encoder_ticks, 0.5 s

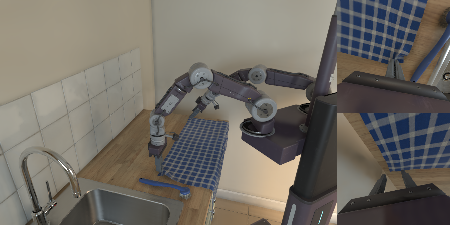R joints -33 75 51 -25 18 10, 636 151 45, 57 22 -79, -62 74 -25, 50. L joints 64 56 88 0 37 -20, 248 578 21, 0 0 -100, -70 71 0, 2. Torso joints 775. Camera -604 945 744, 81 -40 -43, -45 -89 -1
1670,2901,2634,1762,2248,2165,50,2780,2681,3046,2049,2466,1824,2,775

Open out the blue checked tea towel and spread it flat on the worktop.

1695,2801,2698,2031,2495,1898,85,2780,2682,3046,2049,2466,1824,5,775
